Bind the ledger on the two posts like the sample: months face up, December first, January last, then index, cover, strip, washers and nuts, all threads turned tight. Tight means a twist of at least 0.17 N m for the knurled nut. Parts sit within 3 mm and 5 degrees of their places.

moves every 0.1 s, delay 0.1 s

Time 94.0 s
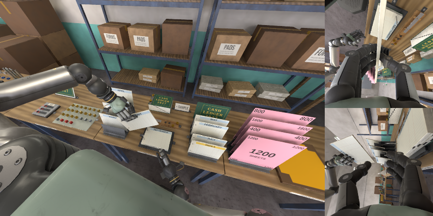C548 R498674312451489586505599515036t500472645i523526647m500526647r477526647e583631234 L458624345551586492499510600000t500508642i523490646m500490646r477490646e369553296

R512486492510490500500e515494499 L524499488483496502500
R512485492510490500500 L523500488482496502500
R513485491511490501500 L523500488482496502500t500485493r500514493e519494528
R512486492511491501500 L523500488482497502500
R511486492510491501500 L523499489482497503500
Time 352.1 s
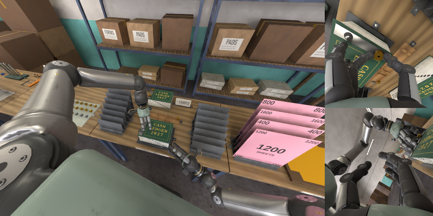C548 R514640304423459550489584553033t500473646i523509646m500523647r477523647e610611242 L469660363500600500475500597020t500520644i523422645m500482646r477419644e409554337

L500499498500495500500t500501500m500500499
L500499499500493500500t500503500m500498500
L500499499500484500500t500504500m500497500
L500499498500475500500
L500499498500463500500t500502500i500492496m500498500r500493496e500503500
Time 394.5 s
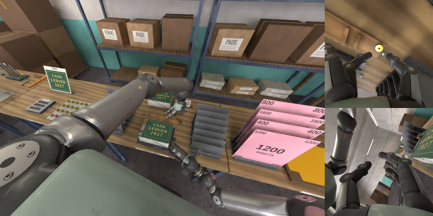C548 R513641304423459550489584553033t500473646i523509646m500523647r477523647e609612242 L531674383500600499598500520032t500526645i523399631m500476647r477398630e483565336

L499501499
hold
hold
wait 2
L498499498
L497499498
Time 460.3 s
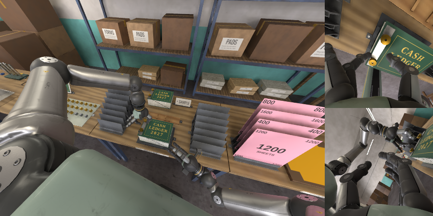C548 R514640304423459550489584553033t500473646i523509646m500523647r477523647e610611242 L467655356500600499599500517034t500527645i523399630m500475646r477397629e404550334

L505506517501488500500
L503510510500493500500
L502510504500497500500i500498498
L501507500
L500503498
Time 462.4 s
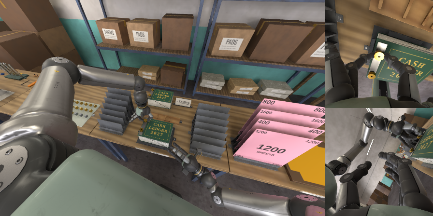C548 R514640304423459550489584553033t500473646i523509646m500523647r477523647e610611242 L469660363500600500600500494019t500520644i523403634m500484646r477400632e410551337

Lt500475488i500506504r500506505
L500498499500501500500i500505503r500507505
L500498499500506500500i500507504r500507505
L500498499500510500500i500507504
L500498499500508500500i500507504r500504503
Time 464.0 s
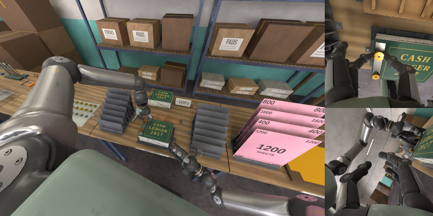C548 R514640304423459550489584553033t500473646i523509646m500523647r477523647e610611242 L469660363500600500597500477018t500519644i523423646m500484645r477416643e410550337

hold
hold
L500498499500513500500
L500498499500524500500e505494502
L500497498500518500500
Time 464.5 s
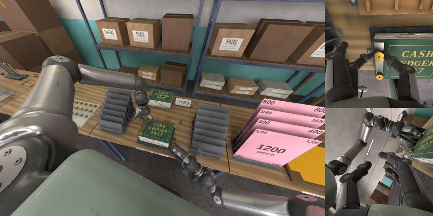C548 R514640304423459550489584553033t500473646i523509646m500523647r477523647e610611242 L469660363500600500592500461018t500519644i523423646m500484645r477416643e410550337

hold
hold
L500498499
hold
L500498498500502500500
L500498499500513500500
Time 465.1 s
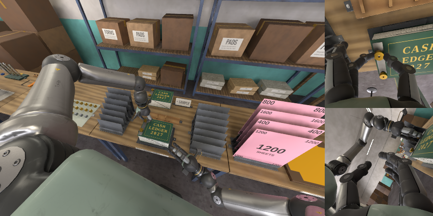C548 R514640304423459550489584553033t500473646i523509646m500523647r477523647e610611242 L469661363500600500587500451018t500519644i523423646m500484645r477416643e411549338

L500498499500522500500
L500498498500517500500
hold
hold
L500498499500499500500t500481492m500527487
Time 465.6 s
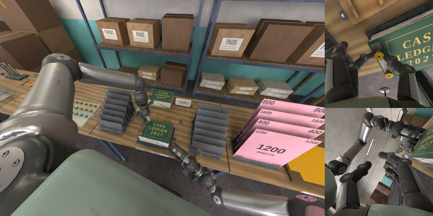C548 R514640304423459550489584553033t500473646i523509646m500523647r477523647e610611242 L469661363500600499574500433017t500519644i523423646m500484645r477416643e411548338

L500498499500498500500t500493498m500510497r500499499
L500498498501497500500t500501500m500500501r500499500
L500498499501497500500m500499500
L500498499500496500500r500498499
L500499499500492500500t500501500m500500499
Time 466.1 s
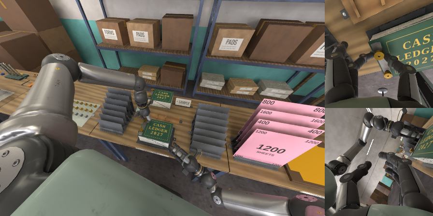C548 R514640304423459550489584553033t500473646i523509646m500523647r477523647e610611242 L469660363500600500577500437022t500521645i523423646m500482647r477417644e411548338

L500499499500484500500t500503500i500495498m500497500r500496498
L500499499500475500500t500504500m500496500
L500499498500465500500i500496498
L500499498500457500500i500493496r500494496e499504500
L500499499501453500500i500488493
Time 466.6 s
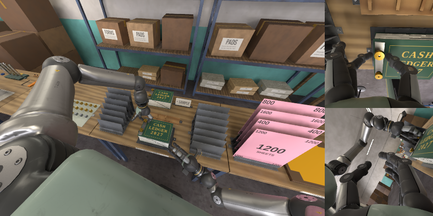C548 R514640304423459550489584553033t500473646i523509646m500523647r477523647e610611242 L468660363500600499597500478029t500525645i523418644m500478646r477415642e410550337

L501499499501453500500i500484490m500499500r500490493
L501499498500452500500m500499500
L500499499500456500500i500492494r500488491
L500499499500472500500i500494495
L500499499500490500500i500495496r500493494
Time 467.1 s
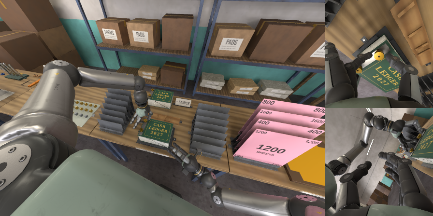C548 R514640304423459550489584553033t500473646i523509646m500523647r477523647e610611242 L469660363500600500582500557031t500525645i523402633m500477646r477404635e409554337

hold
Lr500496496
Li500498498
hold
L500499498500501500500t500497500m500503500
L500499498500502500500t500496500m500504500
L500499499500503500500t500496500i500498498m500504500
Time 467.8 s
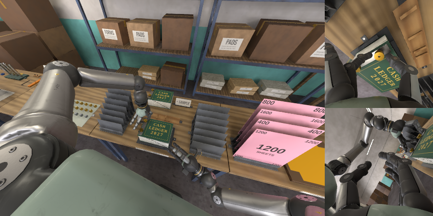C548 R514640304423459550489584553033t500473646i523509646m500523647r477523647e610611242 L469660363500600499580500560029t500524645i523399631m500478646r477401633e409554337

L501499499500503500500t500496500m500504500
L501499498501503500500t500496500m500504500
L500499498501503500500t500498500m500504500
L500499499500503500500t500492497i500499499m500513495r500497498e503497502
L500499499500503500500t500482493i500502502m500526488r500501500
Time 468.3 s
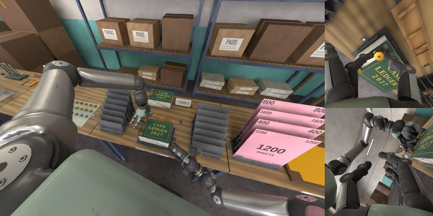C548 R514640304423459550489584553033t500473646i523509646m500523647r477523647e610611242 L469660363500600500583500555022t500521645i523400631m500481647r477401633e409554337

L501499498500512500500t500475488i500505504m500536479r500504503
L501499498500527500500i500507505m500535480r500506505
L501499498500528500500t500475488i500507505m500535480r500506505
L500498499500515500500i500507505r500507505
Li500507504r500506504
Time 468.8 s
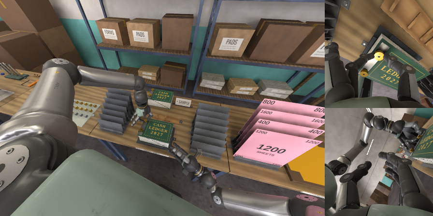C548 R514640304423459550489584553033t500473646i523509646m500523647r477523647e610611242 L469660363500600500597500525018t500519644i523407637m500484645r477406637e409552337

Li500507504r500505503
Li500506503r500505503
L500499498500504500500i500506503r500505503
L500499498500509500500i500506503r500505503
L500498499500510500500i500506503r500504502
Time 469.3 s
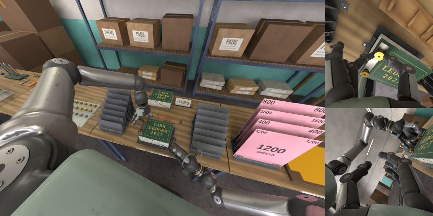C548 R514640304423459550489584553033t500473646i523509646m500523647r477523647e610611242 L469660363500600499598500521018t500519644i523417643m500484645r477414642e409552337

hold
hold
Lr500502501
hold
L500499498501503500500
L500499498501509500500
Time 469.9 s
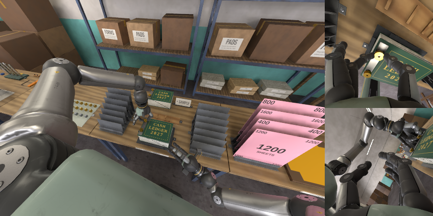C548 R514640304423459550489584553033t500473646i523509646m500523647r477523647e610611242 L469660363500600499599500514018t500519644i523422645m500484645r477419644e410552337

L500498499500510500500
hold
hold
hold
L500498498500513500500e502494502
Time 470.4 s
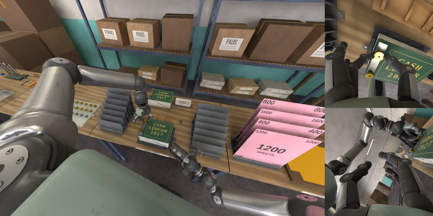C548 R514640304423459550489584553033t500473646i523509646m500523647r477523647e610611242 L469660363500600500600500504018t500519644i523422645m500484645r477419644e410551337

L500499498500524500500
L500499499500518500500
hold
hold
hold
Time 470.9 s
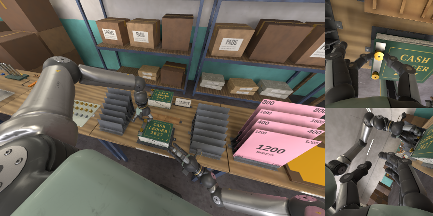C548 R514640304423459550489584553033t500473646i523509646m500523647r477523647e609612242 L469661363500600500598500481017t500519644i523422645m500484645r477419644e410550338

L500498498500513500500
L500498498500524500500
L500499499500518500500
hold
hold
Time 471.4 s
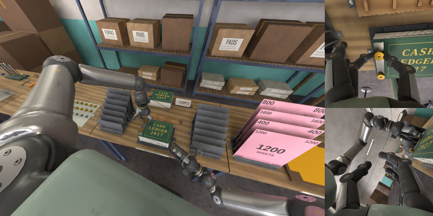C548 R514640304423459550489584553033t500473646i523509646m500523647r477523647e609612242 L469661363500600499592500460017t500519644i523422645m500484645r477419644e411550338

Lt500481492m500527487r500501500
L500498498500498500500t500494498m500510497
L500498498500497500500t500501500m500500501r500499500
L500499499500497500500m500499500r500499500
L500499499500496500500t500501500
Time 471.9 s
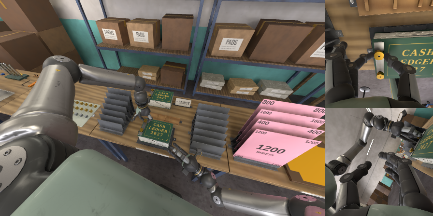C548 R514640304423459550489584553033t500473646i523509646m500523647r477523647e609612242 L469661363500600499593500463021t500521644i523422645m500482647r477419644e411550338

L501499498500493500500m500500499
L500499499501484500500t500502499m500498499
L500499499501476500500t500503499m500498499
L500499498500471500500m500498499
L501499499500470499500t500502500m500499500
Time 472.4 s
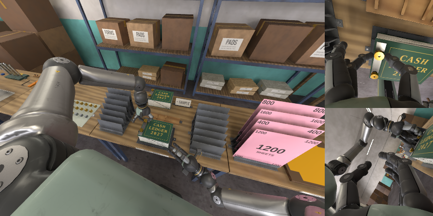C548 R514640304423459550489584553033t500473646i523509646m500523647r477523647e609612242 L469661363500600500600500491025t500523644i523422645m500480645r477419644e410551337

L501499499500469500500i500491495m500498501r500492495
L500499499500470500500t500501501i500485491m500498501r500488493e501501501
L500499499500481500500t500501501i500481488m500498501r500487492
Lt500501501i500484489r500489492
Li500489492
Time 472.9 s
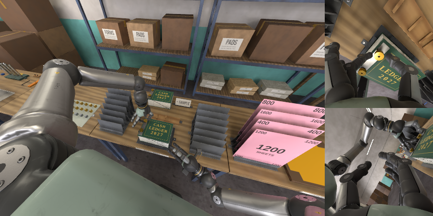C548 R514640304423459550489584553033t500473646i523509646m500523647r477523647e609612242 L469661363500600499593500536030t500525644i523406636m500477646r477407637e409552337

Lm500499500r500496497
Lr500495496
Li500498499r500495496
Lr500496497
Lr500496496
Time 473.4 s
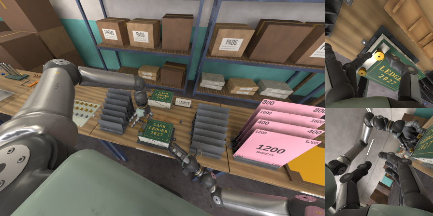C548 R514640304423459550489584553033t500473646i523509646m500523647r477523647e609612242 L469661363500600499593500536031t500525645i523397629m500477646r477402633e409552337

L501500498r500496496
Lr500497497
L500499499i500498498
hold
Lt500497500i500498498m500503500
L500499499501502500500t500495500m500504500
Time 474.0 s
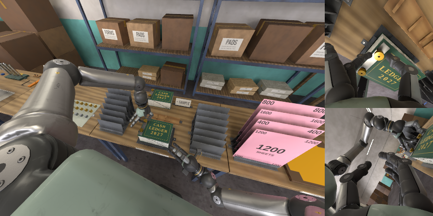C548 R514640304423459550489584553033t500473646i523509646m500523647r477523647e609612242 L469661363500600499593500536031t500525645i523399631m500476646r477398629e410553337

L500499499501503500500m500504500
L500499499500503500500t500496500i500498498m500504500
L500498499500503500500t500496500m500504500
L500498499500503500500t500501500m500505500
L500499498500503500500t500495499i500498498m500507498
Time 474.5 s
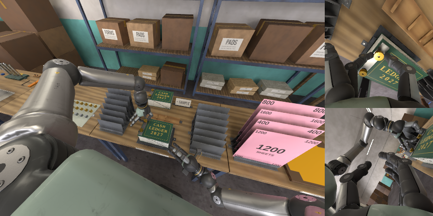C548 R514640304423459550489584553033t500473646i523509646m500523647r477523647e609612242 L469661363500600500595500531022t500521645i523400631m500481647r477398629e409552337

L500499499500503500500t500485494i500501500m500521490r500504504
L501499499500511500500t500476489i500504503m500533482r500506505
L501499499500527500500t500474488i500506505m500535480
L501498499500528500500t500474488i500505504r500506505
L500498498500515500500t500475488i500503502m500535480r500506505
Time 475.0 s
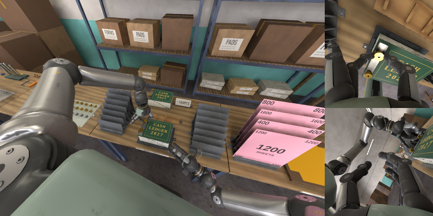C548 R514640304423459550489584553033t500473646i523509646m500523647r477523647e609612242 L469661363500600499600500504018t500519644i523407637m500484646r477403634e410552337

L500498498i500503502r500507505
hold
Li500503502
Li500503502r500505503
Lr500506503
hold
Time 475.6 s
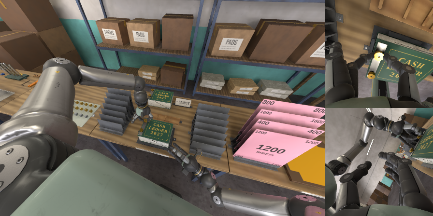C548 R514640304423459550489584553033t500473646i523509646m500523647r477523647e609612242 L469661363500600499600500497018t500519644i523412641m500483646r477412640e410551337

L500497498r500505502
Lr500505502
Lr500505502
hold
L500498498501502500500
L500498498501506500500
L500497498500511500500
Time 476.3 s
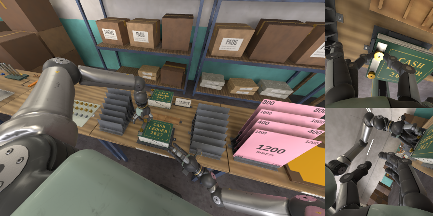C548 R514640304423459550489584553033t500473646i523509646m500523647r477523647e609611242 L469661363500600500600500497018t500519644i523413641m500483646r477421644e410551337

L500498499500509500500
L500498500
hold
hold
L500498501500499500500t500481492m500527487
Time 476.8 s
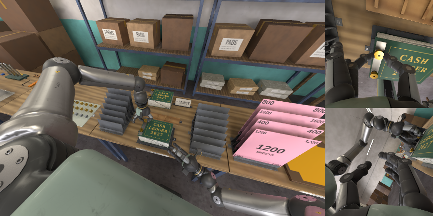C548 R514640304423459550489584553033t500473646i523509646m500523647r477523647e609612242 L469661363500600500599500486017t500519644i523413641m500484646r477422644e410551338

L500498501500497500500t500493498m500510497
L500498501501497500500t500501500m500500501
L500498501501497500500m500499500
L500498501500495500500
L500499500500492500500t500500499m500500499
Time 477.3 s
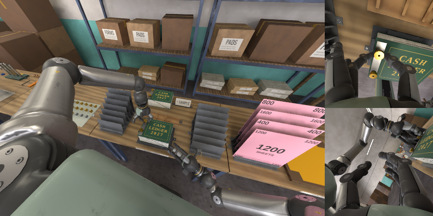C548 R514640304423459550489584553033t500473646i523509646m500523647r477523647e609612242 L469661363500600500600500491022t500521645i523413641m500481647r477422644e410551337

L500499499500484500500t500502499m500498499
L500499499500476500500t500503499m500497499
L500499499501473500500t500503500e500501500
L500499498501475500500i500495497m500497500r500492496
L500499498500484500500i500492494m500498501r500487493
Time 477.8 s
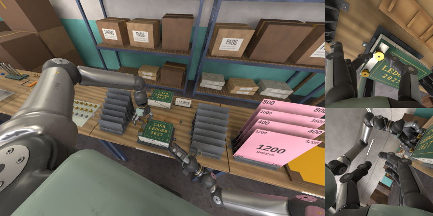C548 R514640304423459550489584553033t500473646i523509646m500523647r477523647e610611242 L469660363500600500596500528027t500524644i523413641m500479645r477422644e409552337

Lt500501501i500492494m500498501r500486492
Lt500501501i500492494r500487492
Li500491493r500489492
Lt500501500i500493494r500491493
Lr500493495
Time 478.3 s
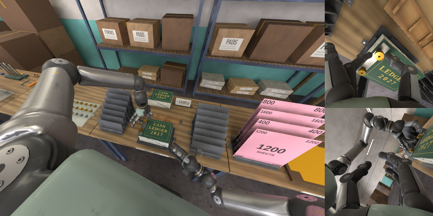C548 R514640304423459550489584553033t500473646i523509646m500523647r477523647e610611242 L469660363500600500593500537031t500525645i523401632m500477646r477403634e409552337

L501499499
Li500497497
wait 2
L500499498500501500500t500497500i500497497m500503500
L500500498500502500500t500496500m500505500
L500500499500503500500t500496500
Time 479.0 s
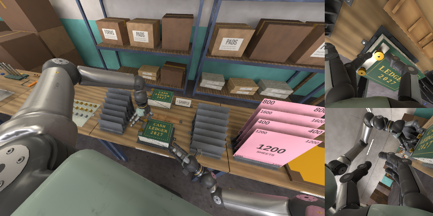C548 R514640304423459550489584553033t500473646i523509646m500523647r477523647e610611242 L469660363500600500593500536031t500525645i523400632m500477646r477398629e409552337

L501499499500503500500t500496500m500505500
L501499499500503500500t500496500m500505500
L501499499501503500500t500496500m500499500
L501499499501503500500t500499500m500502499
L500499499500506500500t500491497i500498498m500517494r500503502
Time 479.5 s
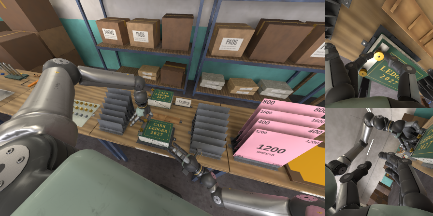C548 R514640304423459550489584553033t500473646i523509646m500523647r477523647e610611242 L469660363500600500595500531022t500521645i523401632m500481647r477398629e410552337

L500499499500519500500t500482492i500501501m500531485r500506505
L501499499500530500500t500475488i500504503m500538478r500506505
L501499499500523500500i500506505m500536479r500506505
Li500506505m500536479r500506505
Li500507505r500507505
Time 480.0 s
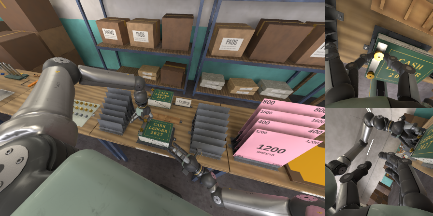C548 R514640304423459550489584553033t500473646i523509646m500523647r477523647e610611242 L469660363500600500600500498018t500519644i523405635m500484646r477404634e410551337

Li500504503r500507504
Li500502502r500507504
Lr500507504
Lm500536480r500507504
L501498499i500501501r500507504
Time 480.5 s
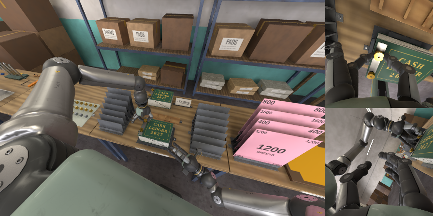C548 R514640304423459550489584553033t500473646i523509646m500523647r477523647e610611242 L469660363500600500600500498018t500519644i523411640m500483646r477413641e410551337

Li500503502
hold
Li500501500r500502501
hold
L501498499500504500500i500500499
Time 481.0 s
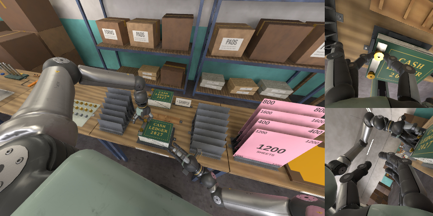C548 R514640304423459550489584553033t500473646i523509646m500523647r477523647e610611242 L469660363500600500600500498018t500519644i523414642m500483646r477420644e410551337

L501498499500510500500i500503502r500501500
L501498499500510500500i500506503
hold
L501499496500502500500i500503501r500501500
L501498496i500502501
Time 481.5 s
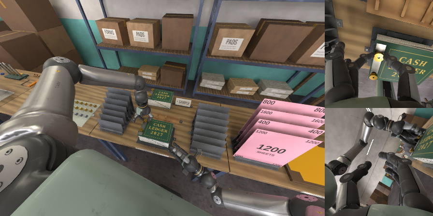C548 R514640304423459550489584553033t500473646i523509646m500523647r477523647e610611242 L469660363500600500599500488017t500518644i523418644m500484646r477422645e411551337

Li500503501
L501499496500503500500
L501499496500509500500
L501498496500510500500
hold
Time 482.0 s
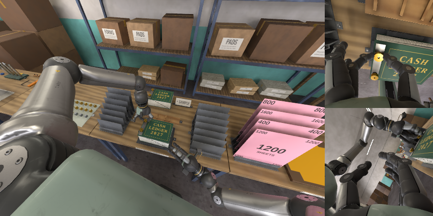C548 R514640304423459550489584553033t500473646i523509646m500523647r477523647e610611242 L469660363500600500598500481017t500518644i523422645m500483646r477423645e411551337

hold
L500498496499513500500e503494502
L500498496499524500500
L500499495500518500500
L499499493499507500500
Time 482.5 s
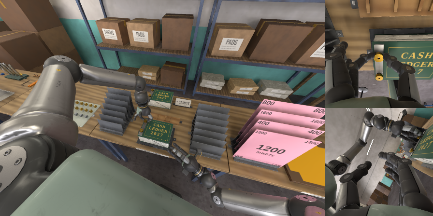C548 R514641304423459550489584553033t500473646i523509646m500523647r477523647e609612241 L469661364500600500592500461014t500517644i523423645m500485646r477423645e412550337

hold
hold
L498499492499499500500t500484493m500527486
L498499492499498500500t500495498m500510497
L498499492499497501500t500501500m500500501
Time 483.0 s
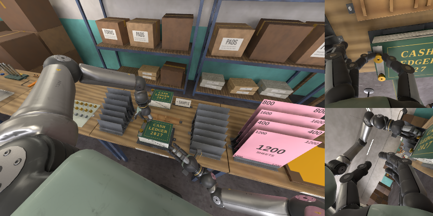C548 R513641304423459550489584553033t500473646i523509646m500523647r477523647e609612241 L470661364501600501590500456013t500516643i523423645m500485646r477423645e411549337

L498500493499497501500m500500499
L498500493499495500500m500501499
L498500494499492500500t500501500m500501499
L498500496499484500500t500502500m500501499
L499500497500476500500t500506500i500492496m500498499r500492496
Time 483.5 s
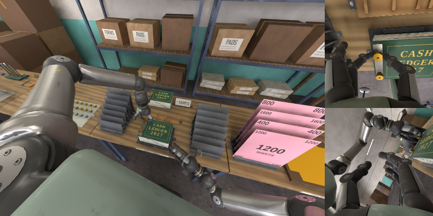C548 R514641304423459550489584553033t500473646i523509646m500523647r477523647e609612242 L469661363500600500593500464021t500518644i523423645m500480647r477423645e411550338

L499500498500469501500t500508501i500484491m500497499r500483491
L500500498500466501500i500483491m500496500r500485492
L501499499500464500500t500503501i500484490r500487491
L500499499500467500500i500489492m500499500r500489492
L499499499500480500500i500493494r500491493
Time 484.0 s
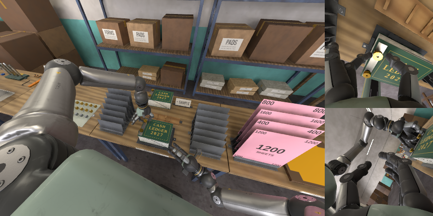C548 R514641304423459550489584553033t500473646i523509646m500523647r477523647e609612242 L469661363500600500598500519032t500526645i523405636m500476646r477407637e410553337

L500499499500493500500
Li500498498r500498498
L501499498i500497497r500498498
Lt500498500i500497497
L500499498501502500500t500495500m500504500
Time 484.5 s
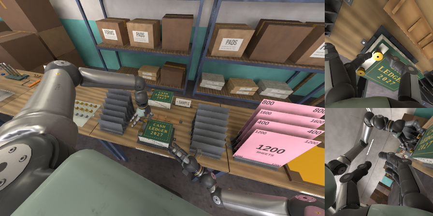C548 R514641304423459550489584553033t500473646i523509646m500523647r477523647e609612242 L469661363500600499593500537031t500525645i523400632m500476646r477400632e410554337

L499499498501503500500
L499499499500503500500t500495500
L500499499500503500500t500495500m500504500
L500499498500503500500t500495500m500504500
L500499498500503500500t500496499i500497497m500505499r500498498
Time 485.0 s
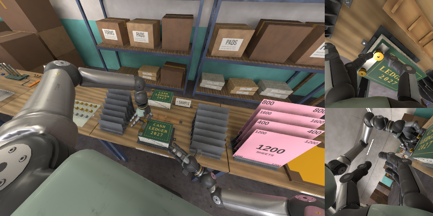C548 R514641304423459550489584553033t500473646i523509646m500523647r477523647e609612242 L469661363500600500594500533023t500520645i523401632m500479646r477400631e409554337

L499499498500503500500t500487495i500499499m500520492r500501500e502496502
L499499498500506500500t500478489i500502502m500533483r500503503
L499499498500519500500t500475487i500505504m500536480r500506504
L500499498500530500500t500474487i500506505r500506504
L500498498500523500500i500506504m500535481r500506504
